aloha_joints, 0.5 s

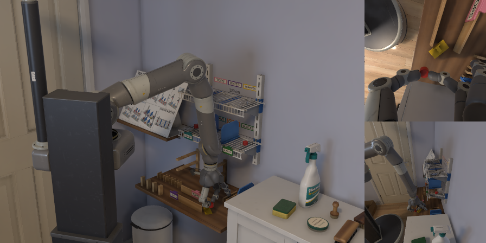R joints 49 68 7 100 -39 16 3, 426 -348 77, 0 -3 -100, 95 -33 1, 16, tips 0 -23 158, 30 112 167, 0 16 160, -30 113 166. Torso joints 930. Base. Camera -1366 -697 1131, 91 25 -34, 26 -97 0
[0.848, 1.178, 0.118, 1.745, -0.674, 0.273, 0.050, 0.10, 0.000, -0.023, 0.158, 0.030, 0.112, 0.167, 0.000, 0.016, 0.160, -0.030, 0.113, 0.166, 0.930, 0.000, 0.000, 0.000]

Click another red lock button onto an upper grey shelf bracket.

[0.524, 0.874, -0.041, 1.999, -0.694, 0.270, 0.168, 0.00, 0.000, -0.014, 0.154, 0.030, 0.100, 0.173, 0.000, 0.004, 0.154, -0.030, 0.102, 0.172, 0.929, 0.000, 0.000, 0.000]
